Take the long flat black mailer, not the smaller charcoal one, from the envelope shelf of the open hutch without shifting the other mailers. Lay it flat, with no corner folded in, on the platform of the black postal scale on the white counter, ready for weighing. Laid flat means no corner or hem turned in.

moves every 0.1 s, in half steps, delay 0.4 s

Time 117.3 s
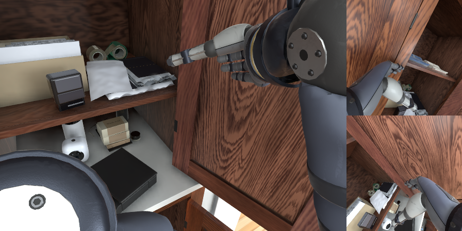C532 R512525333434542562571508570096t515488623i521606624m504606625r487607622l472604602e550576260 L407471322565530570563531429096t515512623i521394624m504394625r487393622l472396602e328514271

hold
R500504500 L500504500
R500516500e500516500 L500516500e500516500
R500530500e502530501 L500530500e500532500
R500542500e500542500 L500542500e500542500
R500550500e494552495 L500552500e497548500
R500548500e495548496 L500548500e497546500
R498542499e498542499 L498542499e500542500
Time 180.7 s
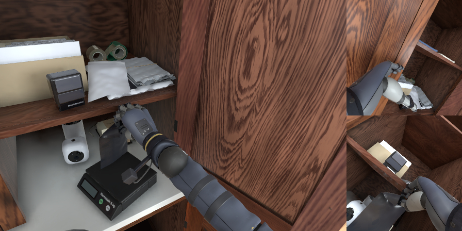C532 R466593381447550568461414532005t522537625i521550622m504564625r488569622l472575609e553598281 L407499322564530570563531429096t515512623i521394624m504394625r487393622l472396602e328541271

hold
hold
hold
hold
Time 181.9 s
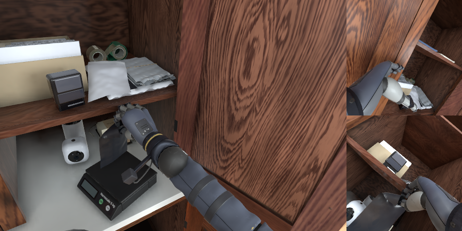C532 R466593381447550568461414532005t522537625i521550622m504564625r488569622l472575609e553598281 L407499322564530570563531429096t515512623i521394624m504394625r487393622l472396602e328541271

hold
hold
hold
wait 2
R501510498500500503500
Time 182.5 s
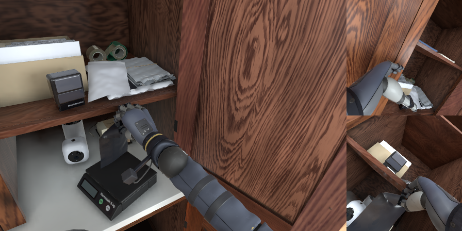C532 R466593381447550568461414532005t522537625i521550622m504564625r488569622l472575609e553598281 L407499322564530570563531429096t515512623i521394624m504394625r487393622l472396602e328541271

R501520498502500504500
R499524502504500505500
R494524505504500505500
R489522509
R486518509
R490516507
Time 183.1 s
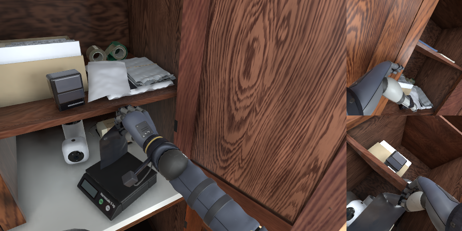C532 R466595381446548569462413532005t522537625i521550622m504564625r488569622l472575609e552600280 L407499322564530570563531429096t515512623i521394624m504394625r487393622l472396602e328541271

R493514502
R498514499
R506514495
R513512492498500499500
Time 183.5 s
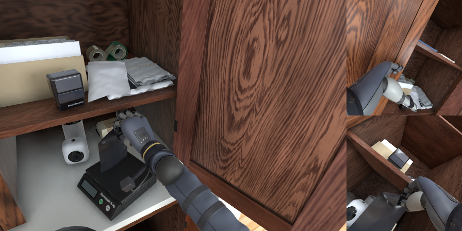C532 R463600383445546569465412530005t522537625i521550622m504564625r488569622l472575609e548607281 L407499322564531570563531429096t515512623i521394624m504394625r487393622l472396602e328541271

R517512487498500496500
R519512484498500496500
R522512484497500498500
R519512484497500498500
